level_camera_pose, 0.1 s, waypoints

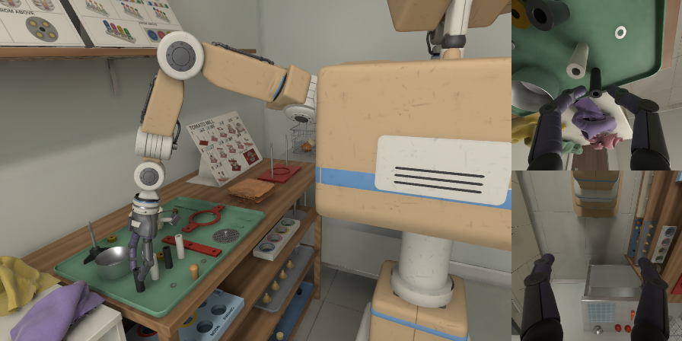R 474 190 852, 0 100 0, -87 0 49, 126, tips 0 -74 146, 0 74 147. L -304 457 640, -22 96 -19, 64 0 -77, 31, tips 0 24 146, 0 -24 147. Base. Camera 518, -2 33 94, 100 5 0
R618547463500600500413500549126t500500500i500500500 L424614410478596481564500423031t500500500i500500500 B500500500

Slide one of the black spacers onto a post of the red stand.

L424614410477596481563499422025t500496501i500505500 B500500499
